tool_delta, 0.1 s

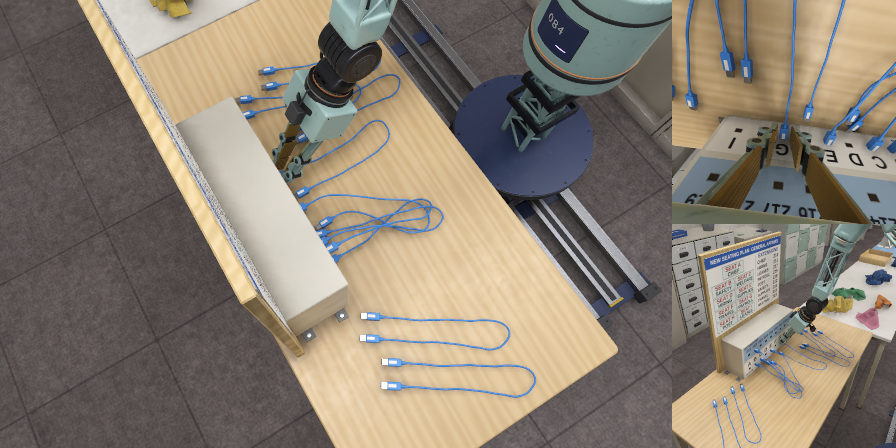R -139 1024 493, -43 87 -26, 51 0 -86, 26. Camera 1093, -2 94 33, 100 2 0

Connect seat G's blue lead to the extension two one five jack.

R498504479500500500500
